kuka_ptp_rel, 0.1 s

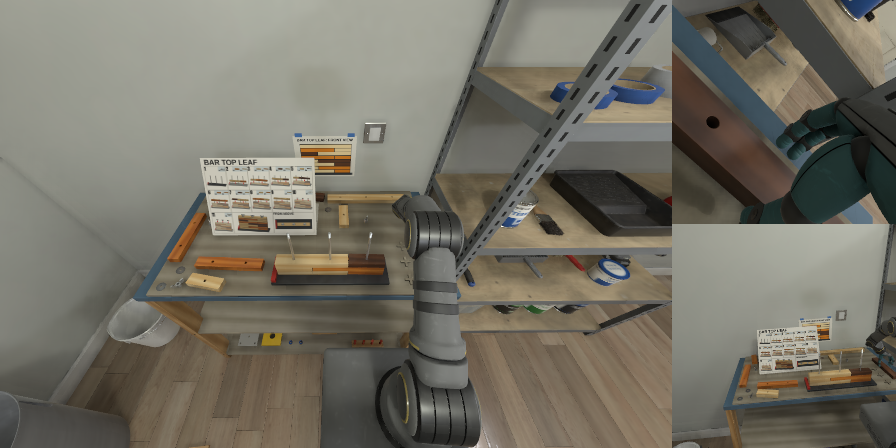R joints 3 51 -5 79 -42 55 109, 553 -164 43, -1 0 -100, 0 -100 0, 54, tips 13 6 105, 18 73 105, 3 72 105. Torso joints 590. Base. Head 0 47. Camera 20 159 712, 68 0 -73, 0 -100 0

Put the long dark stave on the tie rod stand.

PTP_REL {A1 -0.03, A2 0.45, A3 -0.10, A4 -0.17, A5 -0.02, A6 -0.25, A7 0.17}
GRIP(54.0)
